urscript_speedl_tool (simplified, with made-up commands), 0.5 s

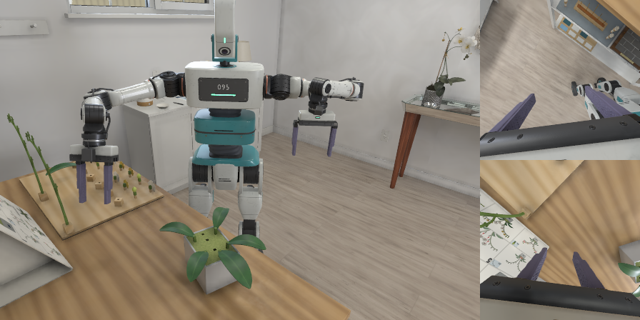R -436 530 808, -2 94 -33, 100 0 -5, 66. L 294 496 1118, 0 100 0, -100 0 3, 128. Base. Camera 713, 1 43 90, 100 -2 0

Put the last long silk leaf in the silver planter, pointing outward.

right: speedl(in_tool([-0.001, 0.000, 0.001, 0.00, 0.00, 0.00]), a=5)
right: rq_move(123)
left: speedl(in_tool([0.000, 0.000, 0.000, 0.00, 0.00, 0.00]), a=5)
left: rq_move(0)
set_base([-0.113, 0.014, -0.521])
